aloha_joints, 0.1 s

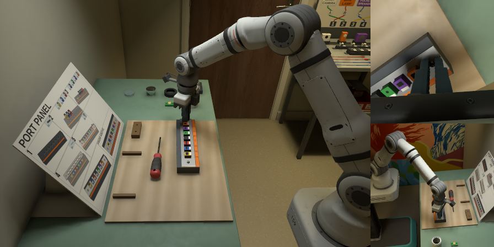R joints 47 38 88 0 54 -17, 464 -437 57, 0 0 -100, -51 -86 0, 7. Torso joints 461. Base. Camera 529 409 674, -6 -80 -60, -100 5 3
[0.825, 0.669, 1.544, 0.001, 0.934, -0.289, 0.07, 0.461, 0.000, 0.000, 0.000]

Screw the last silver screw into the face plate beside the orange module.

[0.824, 0.672, 1.538, -0.002, 0.943, 0.194, 0.00, 0.461, 0.000, 0.000, 0.000]
